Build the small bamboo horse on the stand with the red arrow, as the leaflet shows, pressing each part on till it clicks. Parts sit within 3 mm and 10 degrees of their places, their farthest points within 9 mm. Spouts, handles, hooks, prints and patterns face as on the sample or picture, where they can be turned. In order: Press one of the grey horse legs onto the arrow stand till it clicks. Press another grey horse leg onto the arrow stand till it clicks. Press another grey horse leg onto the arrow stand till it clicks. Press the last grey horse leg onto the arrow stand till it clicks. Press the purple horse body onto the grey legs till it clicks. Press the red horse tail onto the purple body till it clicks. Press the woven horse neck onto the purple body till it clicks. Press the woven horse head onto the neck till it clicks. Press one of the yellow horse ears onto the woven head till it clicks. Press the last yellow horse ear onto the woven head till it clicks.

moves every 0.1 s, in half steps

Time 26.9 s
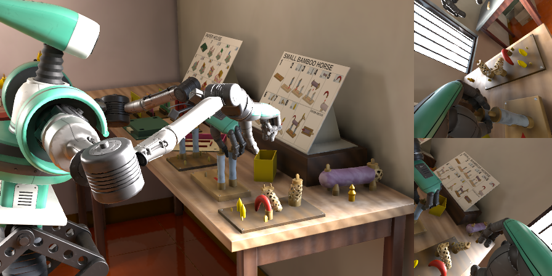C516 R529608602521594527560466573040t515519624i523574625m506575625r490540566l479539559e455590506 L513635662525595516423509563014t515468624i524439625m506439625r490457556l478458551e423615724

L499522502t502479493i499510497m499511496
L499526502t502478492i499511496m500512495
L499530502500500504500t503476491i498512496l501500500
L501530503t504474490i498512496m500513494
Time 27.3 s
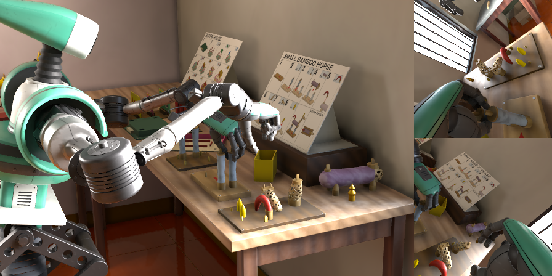C516 R528607602521594527560466573040t515519624i523574625m506575625r490540566l479539559e455590506 L513636662525595517423510563013t514467624i524440625m506440625r490457556l478458551e422616723

hold
hold
L501520503501500503500
L499512502
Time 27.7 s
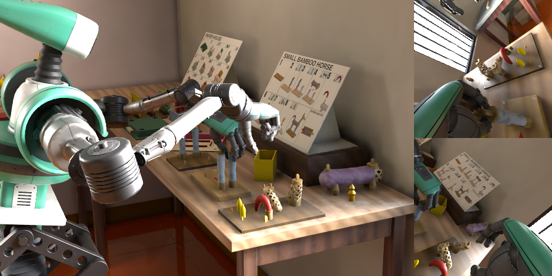C516 R528608602521594527560466573040t515519624i523574625m506575625r490540566l479539559e455590506 L513636662525595517423509563012t514467624i524440625m506440624r490457556l478458551e423616723

L500504500500500500500
L500498500t503480493i498509497m500510496
L498498499t501493498i499503499m500503499
Lt499500500i500499500m499500500
Lt499501500i500499500m499499500
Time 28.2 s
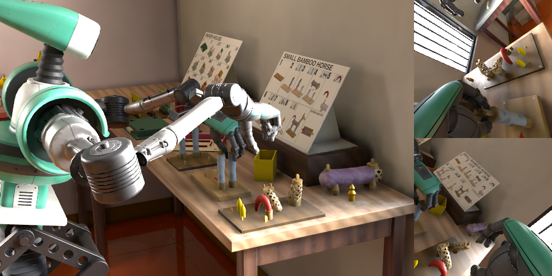C516 R529608602521594527560466573040t515519624i523574625m506575625r490540566l479539559e455590506 L513636662525595517423509563016t514469624i524438625m506438625r490457556l478458551e423616724

Lt500501500i500498500m500499500
L500490500t500502500i500498500m500498500
L500474500m500499499
L499450504498498499500t500507500i500494500m500492499r500502502l500501501
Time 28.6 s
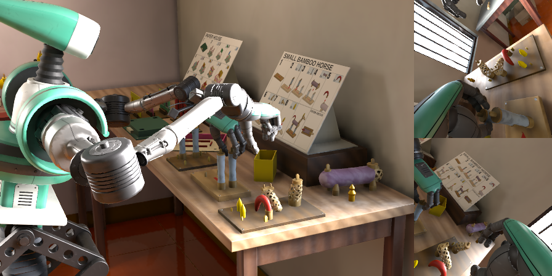C516 R529608602521594527560466573040t515519624i523574625m506575625r490540566l479539559e455590506 L513632662525595517423509563020t514471624i524436625m506436625r490457556l478458551e423615723

L493436512498494499500t501506500i500494500m501493500r500501504l501502505
L483448530492482497500r500501503l500501503
L474472548488470498500i500498500r500501506l500501502e467492532
L469494561485462499500l501502503
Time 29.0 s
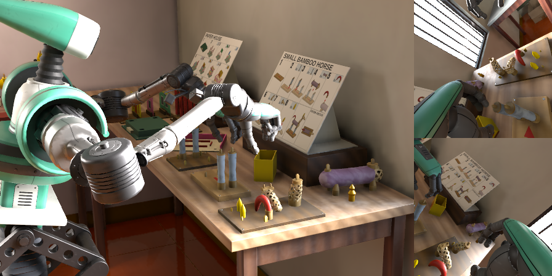C516 R529608602521594527560466573040t515519624i523574625m506575625r490540566l479539559e455590506 L509624669524596514415514550031t515476624i524430625m507430625r490459562l478460555e421612727

L468498563484462496500r500501505l501502503
L469500561484462496500i500499500r500500502
L469502561484462496500r500500502l500500502
L469502561486462497500
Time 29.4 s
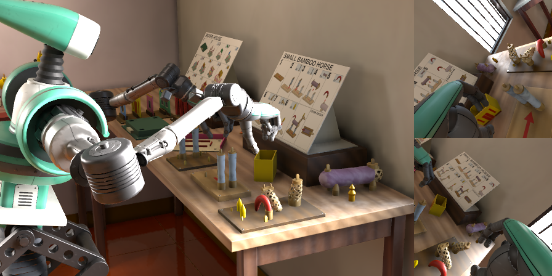C516 R529608602521594527560466573040t515519624i523574625m506575625r490540566l479539559e455590506 L503624681523597510405521524032t515477624i524429625m507430625r490460566l479462558e410614733

L469502561486462497500
L467500560486462497500l500499501
L467502560485462499500
L469500561486462497500
